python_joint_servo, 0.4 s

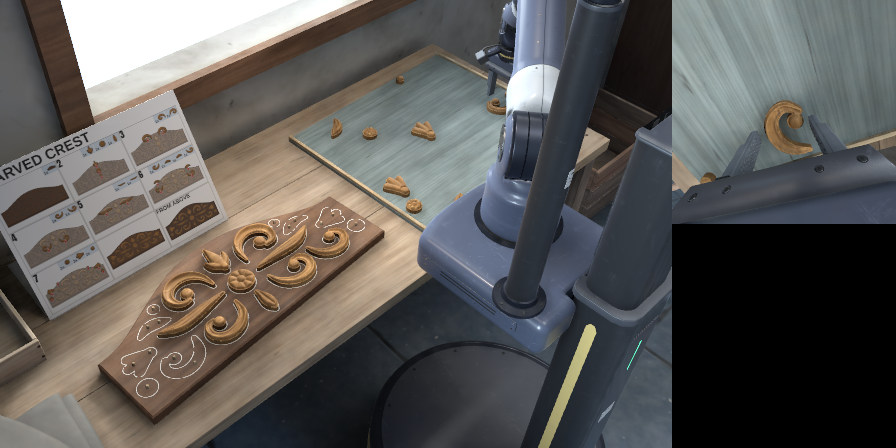R joints 51 71 55 0 53 -137, 433 -452 42, 0 1 -100, 100 -6 0, 70. Torso joints 572. Base. Camera -441 917 1136, 53 -48 -70, -67 -74 0
arm.servo_j([0.882, 1.247, 0.966, 0.004, 0.933, -2.397])
arm.gripper.move(0.070)
torso.move(0.572)
base.move(0.000, 0.000, 0.000)

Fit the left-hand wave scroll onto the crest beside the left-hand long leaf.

arm.servo_j([0.882, 1.283, 0.953, 0.004, 0.910, -2.397])
